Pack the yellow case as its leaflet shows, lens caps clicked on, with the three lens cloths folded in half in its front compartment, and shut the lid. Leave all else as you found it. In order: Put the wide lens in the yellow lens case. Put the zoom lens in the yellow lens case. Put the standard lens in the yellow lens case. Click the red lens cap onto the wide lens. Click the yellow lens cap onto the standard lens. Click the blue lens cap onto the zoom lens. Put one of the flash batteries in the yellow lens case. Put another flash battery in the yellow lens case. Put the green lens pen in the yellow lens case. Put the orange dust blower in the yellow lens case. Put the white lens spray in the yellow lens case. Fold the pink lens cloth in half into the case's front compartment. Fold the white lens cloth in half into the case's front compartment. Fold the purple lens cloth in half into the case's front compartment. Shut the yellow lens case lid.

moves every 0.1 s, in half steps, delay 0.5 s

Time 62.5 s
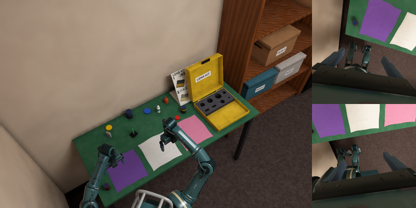C550 R505844460500600499581500558110e553824414 L421853430500600500582499557110e398832367

hold
R500496500 L500496500
R500488500e500488500 L500488500e500488500
R500476500e502474501 L500476500e498474499
R500464500e502462501 L500464500e498462499
R500456500e498458499 L500456500e502458501
R500446500e494454500 L500446500e510454501
R500452500e496456501 L500450500e506458502
R500454500e498456499 L500454500e504456501
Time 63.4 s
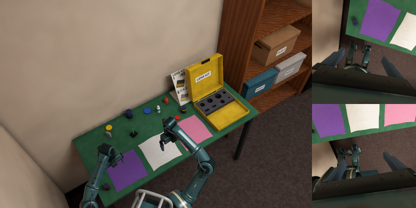C550 R505841461500600499581500558110e553823414 L421851430500600500582499557110e398831367

R500460500e502460501 L500462500e498460499
R500460500e502460501 L500462500e498460499
R500460500e500458500 L500460500e500460500
R500460500e500458500 L500458500e502458501
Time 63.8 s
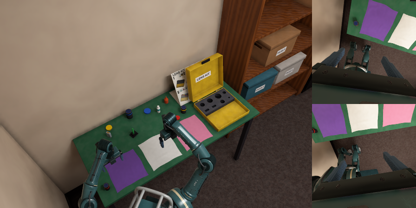C550 R505831460500600499581500558110e552814414 L421840430500600501582499558110e399822367

R500460500e500458500 L500458500e500458500
R500460500e502458501 L500460500e498460499
R500458500e500458500 L500460500e498460499
R500458500e500458500 L500458500e500460500
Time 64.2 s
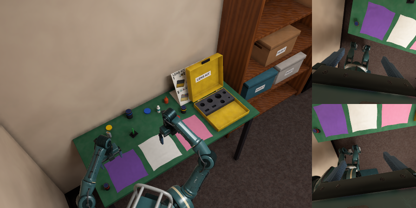C550 R505822460500600499581500558110e552805415 L421831430500600500582499558110e399813367

R500458500e500458500 L500458500e500458500
R500458500e500458500 L500458500e500458500
R500464500e502460501 L500462500e496460499
R500472500e508462501 L500472500e491462497
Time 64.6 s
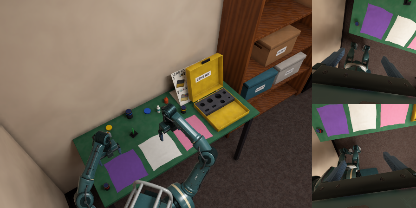C550 R505814460500600499581500558110e552795414 L421823430500600500582499558110e399804367

R500484500e506476500 L500486500e492476497
L500496500
hold
hold
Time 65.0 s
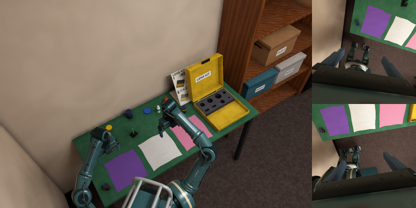C550 R505804460500600499581500558110e552786414 L421813430500600501582499558110e399795367

hold
L499504502502502501500
L495514503506504502500
L487532506511506506500
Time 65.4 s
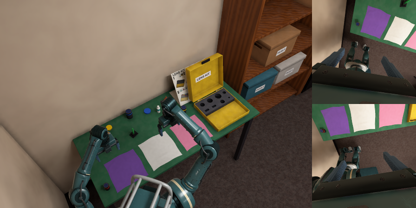C550 R505801460500600499581500558110e553781414 L421810430500600500582499557110e397789366

L482550511518508510500
R500500500 L477562513522512511500
L476568515526514511500
L475568517526514511500e447516468
L473570516525514513500e455516470
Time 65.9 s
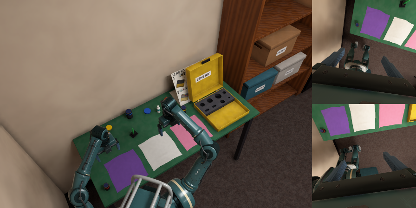C550 R505801460500600499581500558110e553781414 L421812430500600502583499556110e396790366

L473570516525514515500
L475570517525514513500
L476566515525516513500
L477566513525516513500
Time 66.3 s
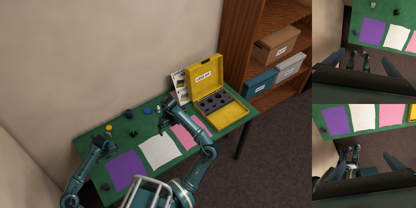C550 R505801460500600499581500558110e553781414 L417824433493598519587497549110e384793360

L479562514523514512500e470522482
L483554513520510509500
L489536509515508507500
L494520504
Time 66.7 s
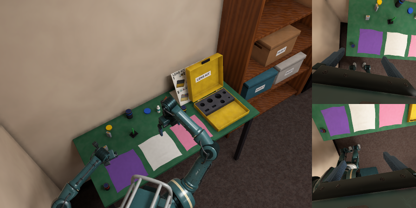C550 R505801460500600499581500558110e553781414 L411840437487591538592497539110e375797355

L497506501504502501500
hold
hold
hold
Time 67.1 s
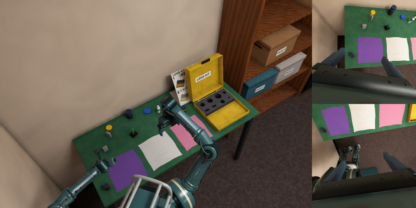C550 R505801460500600499581500558110e553781414 L407853440484582555596499529110e368803351

L500500500
L500502500
L498508499496498499500
L494518498494498498493
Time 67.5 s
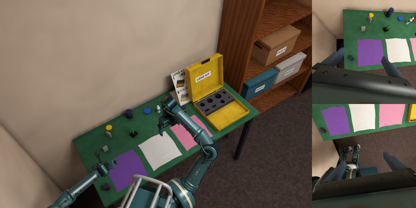C550 R505801460500600499581500558110e553781414 L406856440484579559597500526110e366804350

L491540497489498496500
L485564493481498494487
L482580492475496492500e494528519
L480586491473496491493e495532522
L480590489472496491500e494538525
L480588489473496491494e495542528
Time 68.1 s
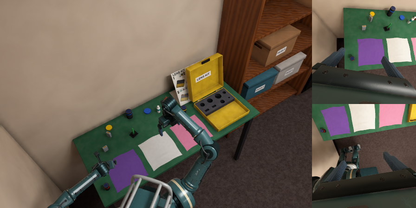C550 R505801460500600499581500558110e553781414 L406857440484581557596500527110e366805351

L480586491473494491500e496542526
L480588489473494491493e499546529
L480588489473496491500e501550530
L480586489473496491494e503550528
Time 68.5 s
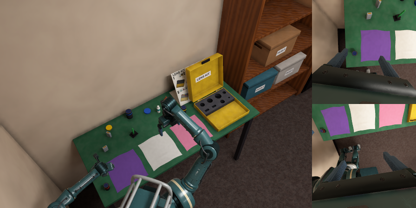C550 R505801460500600499581500558110e553781414 L402874438488590542596499529089e365811355

L480578491475496492500e506546527
L484568492477496492500
L489546494485498495500
L497524497492500497500
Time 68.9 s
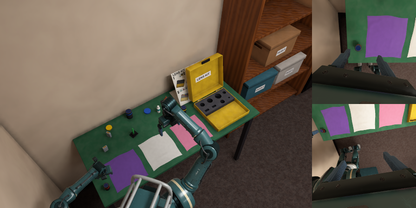C550 R505801460500600499581500558110e553781414 L397893436493597522594499533076e364821361

L498510499
L498502499
hold
hold
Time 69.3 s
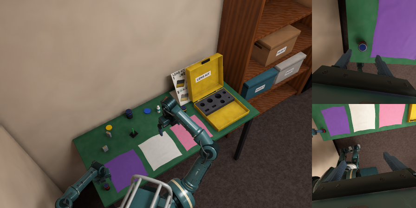C550 R505801460500600499581500558110e553781414 L393910434498600503593500536070e365831367

L500502500
L500508500500498500495
L500520500
L500532500500500500493
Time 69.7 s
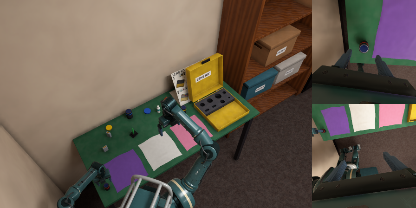C550 R505801460500600499581500558110e553781414 L393914434500600499593501536070e365834368

L500538500
L497540501501500498495
L498540499
L500536500e504512506
L500524500e504506506
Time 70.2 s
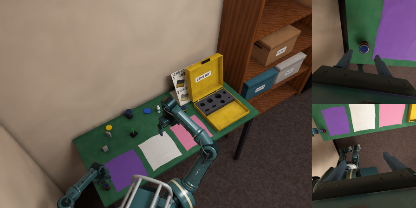C550 R505801460500600499581500558110e553781414 L393915434500600500593501537065e365835368

L499510502
L500504500
hold
hold
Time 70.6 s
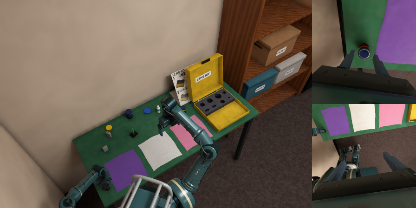C550 R505801460500600499581500558110e553781414 L392924434501600500593500537055e366840369

hold
L500500500502500501460
L500500500502500501460
L498500499500500500460
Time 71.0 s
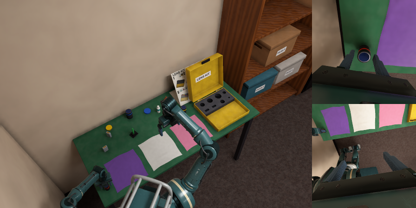C550 R505801460500600499581500558110e553781414 L392928434500600500593500537055e366841370

L498500499500500500460
L500500500
hold
hold
hold
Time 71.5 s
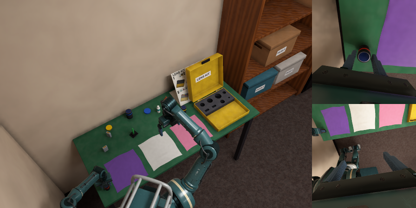C550 R505801460500600499581500558110e553781414 L392928434500600501593500537041e366841370

L500492500
L500482500
L500462500
L501444496
L503432491498504499500
L501428484498506499500
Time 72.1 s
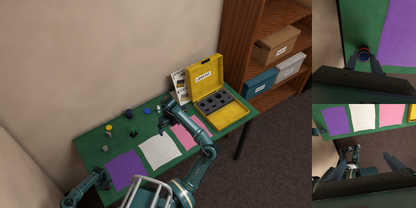C550 R505801460500600499581500558110e553781414 L392928434500600500593500537037e366841370

L501426479500508500500e491454476
L502426475500510500500e492454474
L503432473497510501500e494460475
L501442477497508501500
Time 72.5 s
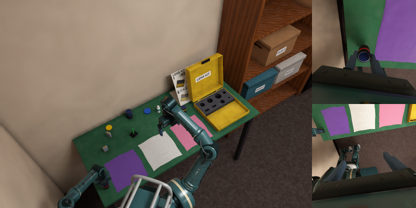C550 R505801460500600499581500558110e553781414 L392918433500600501593500536037e365837368

L501458485
L501478492500502500500
L501492496
hold
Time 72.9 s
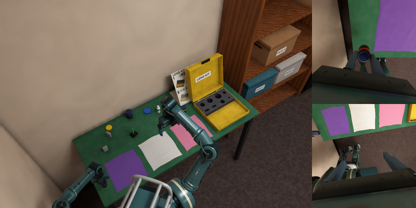C550 R505801460500600499581500558110e553781414 L393902429500600500595500530037e363828363

hold
hold
hold
R497500501501502503500
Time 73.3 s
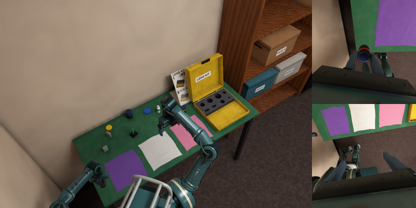C550 R505801460500600499581500558110e553781414 L393895426499600500596501527037e362824359

R495502503502504507500
R491502503500508513500
R485502506500510519500
R480502508503514524500
R476500509501518528500
R472496508499520534500
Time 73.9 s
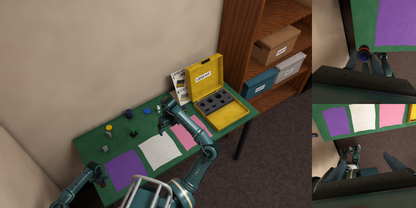C550 R505801461499600500582501557110e553781414 L393895426499600500596501527037e362823359

R466492508497522541500
R462486506495526547500e533522496
R460478506490530549500e535524495
R458466505484532556500e538530500
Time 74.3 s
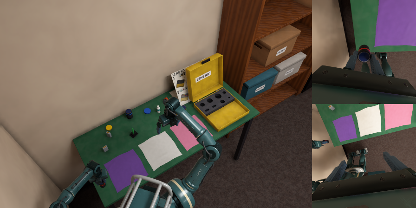C550 R501802462484599502586513550110e556783415 L393895426499600500596501527037e362823359

R458458505478532560500e539536503
R462448506472532565500e539540504
R467434504465532568500e539544504
R474424502455528571500e538548506
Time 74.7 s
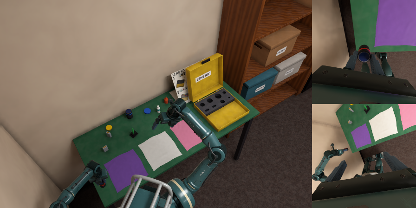C550 R493799464455589505585541533110e563787414 L393895426499600500596501527037e362824359

R484414505448526575500
R497408509441522577500
R511404510432516578500
R525404515425508580500
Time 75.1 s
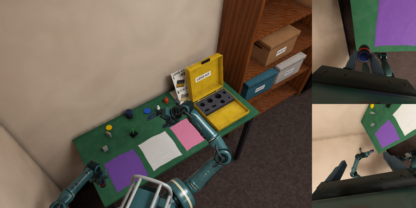C550 R485791465425566506566575507110e571795415 L393895426499600500596501527037e362823359

R538406519420502583500
R550416527414494581500
R560430535410484580500
R566446543410478580500
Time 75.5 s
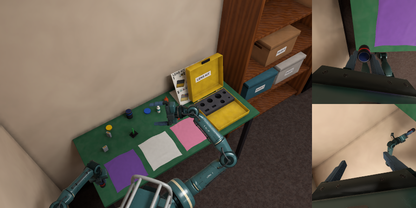C550 R482770466401512508507591458110e578805416 L393895426499600500596501527037e362823359

R563466551409472577500
R559486558409466577500
R552508566407462577500e489564540
R539532574406462572500e483556539
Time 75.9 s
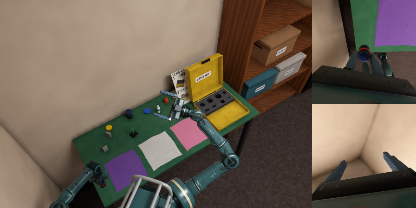C550 R491751471410460518466538414110e583818420 L393895426499600500596501527037e362823359

R526552580407462570500
R510580590409466565500e475546538
R496606596406470561500e473544537
R483628596405476557500e471540537
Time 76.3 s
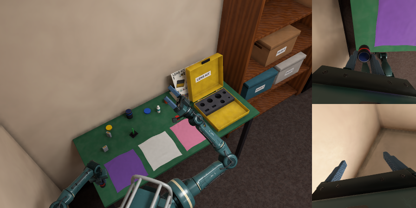C550 R504745482437433539489458410110e584831427 L393895426499600500596501527037e362823359

R472648590405484551500e470534532
R467666580406490547500e470532528
R467680569406498541500e468534527
R467690554409506533500e469532523
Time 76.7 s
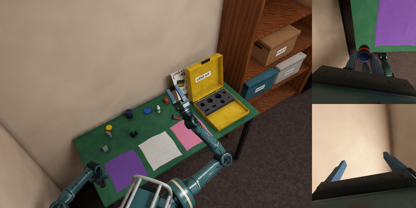C550 R509759501455445570542418462110e579842435 L393895426499600500596501527037e362823359

R468690534413512526500e467530523
R472690516417516521500e468534519
R477682501423520516500e469532517
R483670488429524510500e470530515
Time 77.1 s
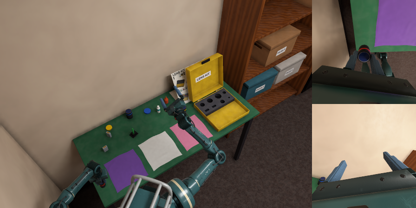C550 R502792519460487591573436523110e573851442 L393895426499600500596501527037e362823359

R489654477435524504500e472524514
R492636468443524500500
R496620463450524498500
R499600464457522496500
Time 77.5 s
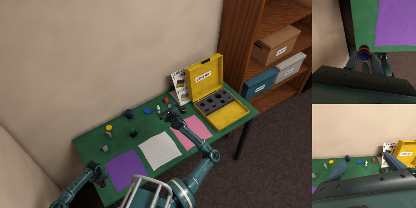C550 R496834525466538586586476545110e566858447 L393895426499600500596501527037e362823359

R501582466466520495500
R500564468472516495500
R503550473478512495500
R502534482485508495500
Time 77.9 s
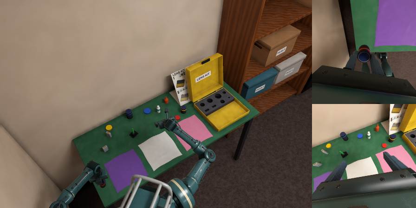C550 R493866520479573565594497534110e560864449 L393895426499600500596501527037e362824359

R502520488491506497500
R500508494
hold
hold
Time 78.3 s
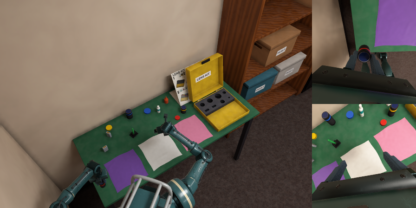C550 R493883513489587548598501520110e556868450 L393895426499600500596501527037e362823359

hold
B501498502
B503494508
B507489515
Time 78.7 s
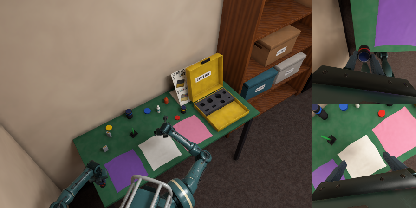C550 R494887510493590543599500517110e555870451 L393895426499600500596501527037e362823359

B510483521
L499500502 B513478527
R501502503 B516474533
B518471538
B520469542
B521467544
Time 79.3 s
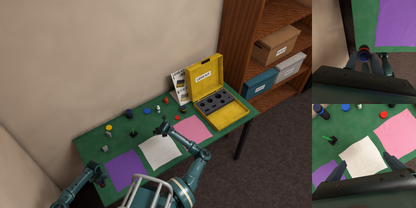C550 R492886512492590543598500518110e553870455 L392895426499600500596501528037e363823359

B522465545
B522464546
B522465546
B521467545
